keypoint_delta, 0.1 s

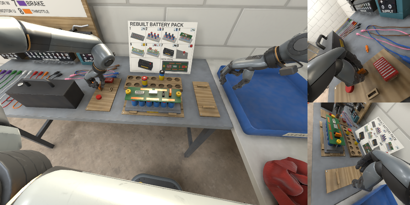R 318 322 356, 0 100 0, -67 0 74, 32, tips 16 22 123, 26 71 124, 6 71 124, -13 41 67. L -315 454 486, 0 100 -1, 99 -1 -11, 14, tips 17 -30 123, 25 -61 125, 6 -62 125, -13 -40 67. Base. Head 9 52. Camera 496, 0 78 62, 100 0 0

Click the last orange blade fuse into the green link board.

R500500500503500497497500503t500500500i500500500m500500500r500500499 L500500500491500501509499499t500496501i499506500m500506500r500500499 B500500500
